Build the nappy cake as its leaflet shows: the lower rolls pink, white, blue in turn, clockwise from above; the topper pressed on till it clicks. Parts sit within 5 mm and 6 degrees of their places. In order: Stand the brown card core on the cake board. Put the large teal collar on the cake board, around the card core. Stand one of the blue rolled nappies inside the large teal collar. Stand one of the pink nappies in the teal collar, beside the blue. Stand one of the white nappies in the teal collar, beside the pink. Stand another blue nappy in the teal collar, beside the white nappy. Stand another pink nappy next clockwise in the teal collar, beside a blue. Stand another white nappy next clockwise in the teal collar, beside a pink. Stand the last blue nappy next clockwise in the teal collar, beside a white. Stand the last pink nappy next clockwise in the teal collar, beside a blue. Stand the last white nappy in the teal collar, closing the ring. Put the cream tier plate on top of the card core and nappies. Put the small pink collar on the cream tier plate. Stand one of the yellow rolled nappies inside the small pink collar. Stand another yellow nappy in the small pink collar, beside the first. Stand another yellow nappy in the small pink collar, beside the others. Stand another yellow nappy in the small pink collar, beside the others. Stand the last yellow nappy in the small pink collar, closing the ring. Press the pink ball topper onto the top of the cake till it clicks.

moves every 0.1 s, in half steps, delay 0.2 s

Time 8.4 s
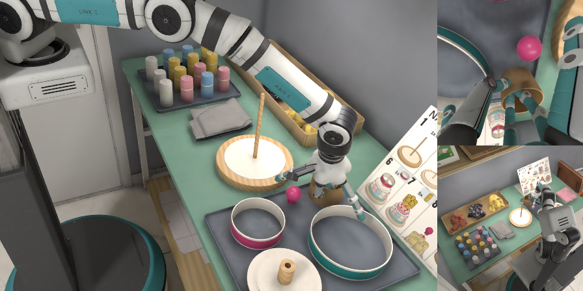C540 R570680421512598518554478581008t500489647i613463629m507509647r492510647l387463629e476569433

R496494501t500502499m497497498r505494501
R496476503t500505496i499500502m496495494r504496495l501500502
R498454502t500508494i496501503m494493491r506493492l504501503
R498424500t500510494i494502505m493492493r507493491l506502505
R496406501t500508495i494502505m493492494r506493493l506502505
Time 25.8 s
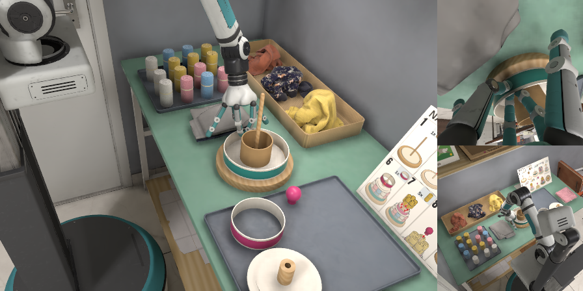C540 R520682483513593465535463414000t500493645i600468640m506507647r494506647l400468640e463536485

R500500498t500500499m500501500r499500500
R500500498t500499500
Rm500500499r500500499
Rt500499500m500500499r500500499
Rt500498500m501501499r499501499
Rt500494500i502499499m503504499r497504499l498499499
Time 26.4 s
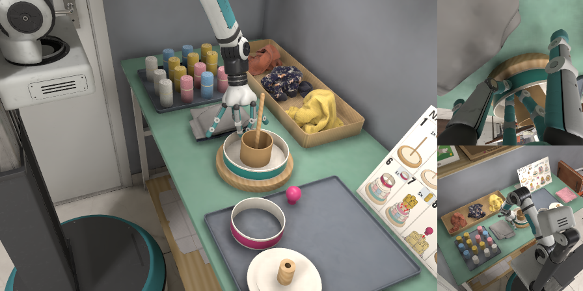C540 R520682483514593465535463414004t500492646i600468640m507508647r493507648l400468640e463536485

Rt500488500i507498495m504506499r495507499l493498495
Rt500487501i509497493m505508500r494509500l491497493
R498494498t500487501m506510500r494510500
R498476498t500489501i504499497m506510501r494511501l496499497
R496454503t500489500i504499496m507510500r493511500l496499496
R490442520504494501500t500489500i504499496m507510500r493510500l496499496
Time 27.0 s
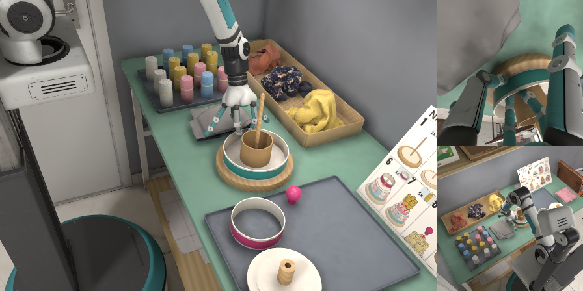C540 R520682483514593465535462414026t500478646i607465635m512516646r488516647l393465635e463536485

R478440545507486503500t500490500m506509500r493509500
R469452569509478504500t500495500i506498494r496506500l494498494
R462468585512474508500t500498500
R461480589514472509500
R459482590514472509500i504498496m501501500l496498496
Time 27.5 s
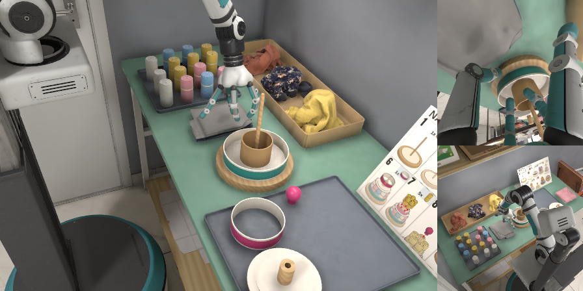C540 R516669492515594471544467417057t500462646i608465634m521529647r479529647l392465634e454525486

R459484590512472510500
R459484592512470510500
R461484591513470512500i504499496l496499496
R461484591513472512500
R461484591513472512500
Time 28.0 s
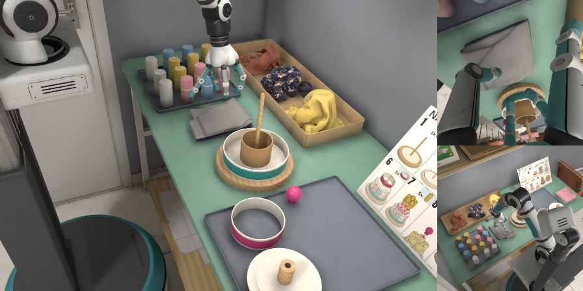C540 R505664518513598485567480429060t500462646i610464631m522531647r478531647l390464631e446521493

R461486591511472512500
R462494587509472513500
R465504578509474513500
R476516556506482509500
R488522531505490505500
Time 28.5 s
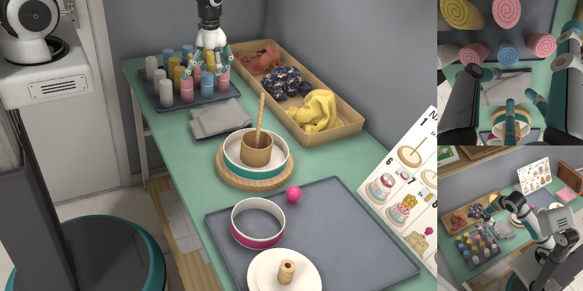C540 R494661543505600496585494448060t500462646i611464631m522531647r478531647l389464631e441522501

R494518509503496504500
hold
hold
hold
hold
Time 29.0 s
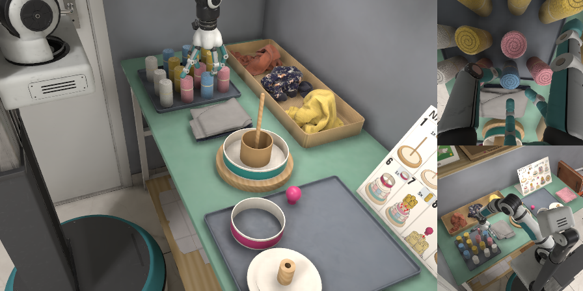C540 R490666552500600500590500456060t500462646i611464631m522531647r478531647l389464631e442526505

R500518498t500501500i502499498m499498500r501498500l498499498
R500538498t500505500m497496500r503495500
R500536498t500508500m495493500r505493500
R500522498t500510500m494491500r503496500
R499510496t500505500m497496500r503496500
Rt500504500m497496500r503496500
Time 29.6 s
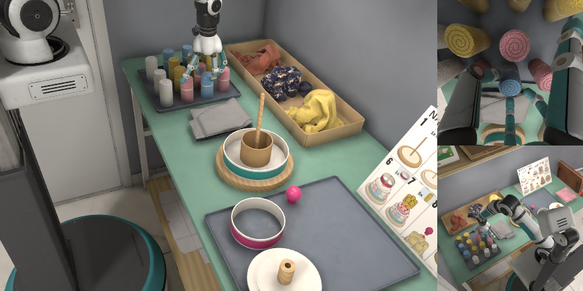C540 R490672552500600500590500456052t500466646i611464631m520528647r480527647l389464631e444530507

Rt500502499i501500499m499498499r502497499l499500499
R500496498t500505497i498501502m497496497r503495497l502501502
R503478493t500506497i494502505l506502505
R511458486500496500500t500507498i493502506m496495498r504495498l507502506
R531448463500490500500t500507498i493502506m496496499l507502506
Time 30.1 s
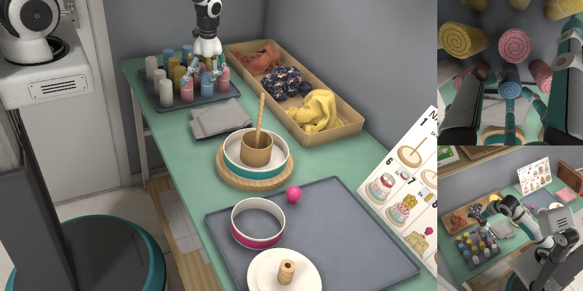C540 R490673552500600500590500456042t500471646i611464631m517523647r483524647l389464631e444531507

R551450441500484500500i494502505l506502505
R565456426500480500500r504495498
R570464423500478500500
R570466423500478500500
R570468421500478500500
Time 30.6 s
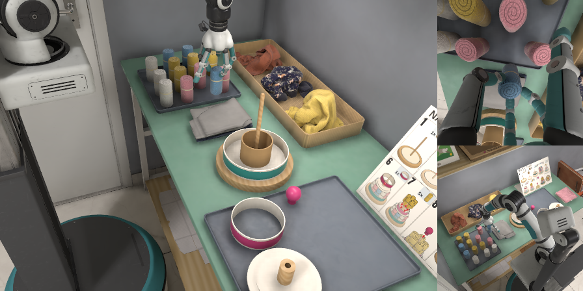C540 R501661541500600500594500466039t500473646i602467639m516522646r483523647l398467639e446524498

R570468421500478500500
R570468421500480498500
R570468421498480498500
R570468421498478500500
R570468423500478500500
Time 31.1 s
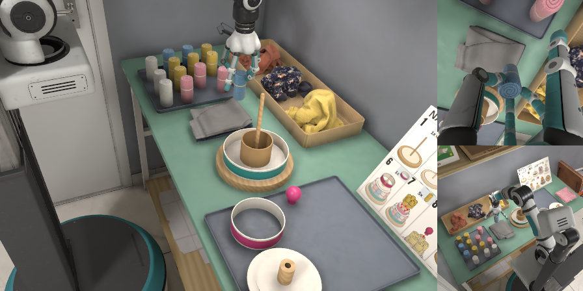C540 R520653520500600501599500486038t500474646i600468640m516522646r484523646l400468640e452522486

R570468421500478498500
R565468418500478498500
R559468415500478500500
R547466409500478500500
R534466404500478500500
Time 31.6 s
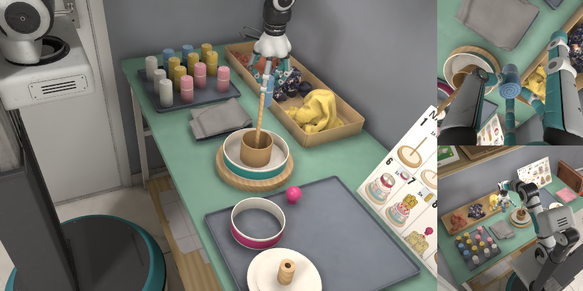C540 R539645499500600500600500508038t500474646i600468640m516522646r484522646l400468640e458525475

R516468397500478498500
R502476396498478498500
R493502405498480500500
R490532420500484500500
R494546450500490500500
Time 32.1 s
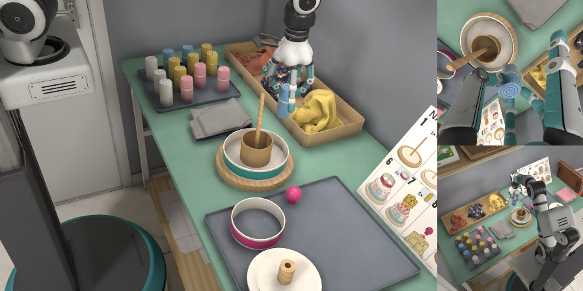C540 R547637472500600500596499528037t500474646i600468640m516522646r484522646l400468640e459523463

R496544478
R497526495t500503499m498497499
Rt500502499i502499499m499498499r502498499l498499499
Ri503499498l497499498
hold
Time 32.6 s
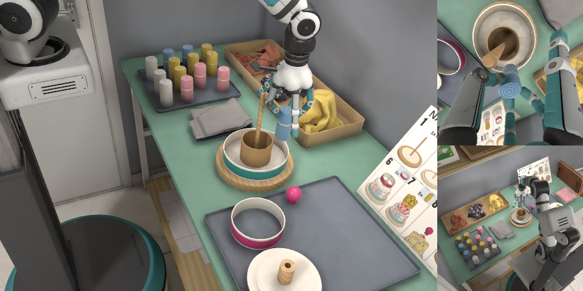C540 R546647460500600500593500536037t500474646i600468640m516522646r484522646l400468640e462526458

R498498500i503499498l497499498
hold
R498498500
R496498503
hold
hold
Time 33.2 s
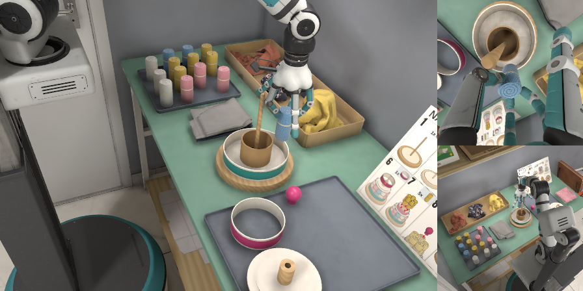C540 R546646461500600500593500536038t500473646i603466638m516521646r484522646l397466638e462526458

hold
R498514498500498500500
R498532498
R500548500
R500556500
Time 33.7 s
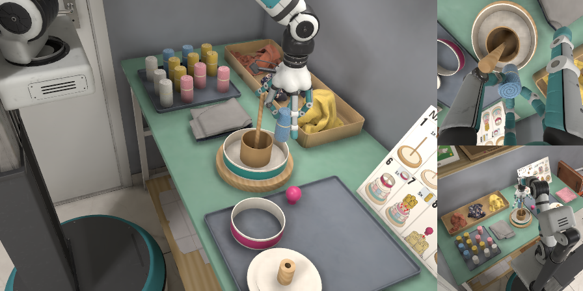C540 R546649461500600500593500537038t500473646i603466638m516521646r484522646l397466638e462527458

R498554500
R498548498500500500500
R498540498t500504499r502497499
R498530498t500504498i499500500m497497498r503497498l501500500
R496516501m498498499r502497499
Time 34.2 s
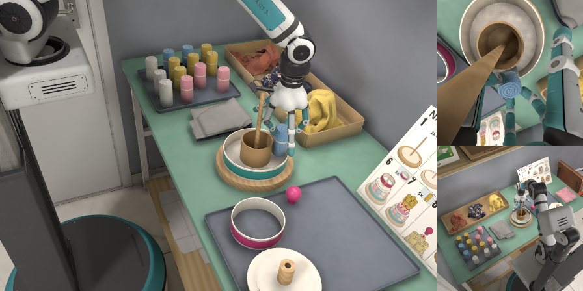C540 R546663461499600500593501537038t500473646i603466638m516521646r484522646l397466638e467534458

Rt500503499
R498498500t500503499i503499498l497499498
Ri504499497l496499497
Ri503499498l497499498
R498500498t500501500i499500501m499499500r501499500l501500501
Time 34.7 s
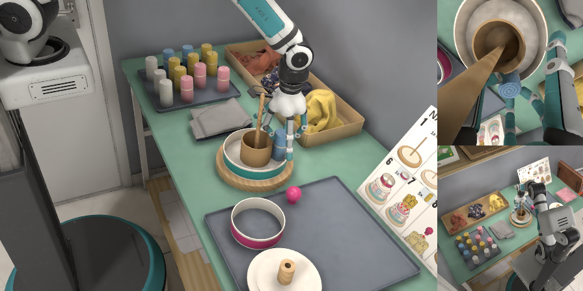C540 R546666461499600500593500537038t500473646i599467640m516521646r484522646l401467640e469537458

Rt500499500i496501503m500501500r500501500l504501503
Ri497501502l503501502
Rt500499500m501501500r499501500
Rt500499500m501501500r499501500
Rt500497500i502499499m502503500r498503500l498499499
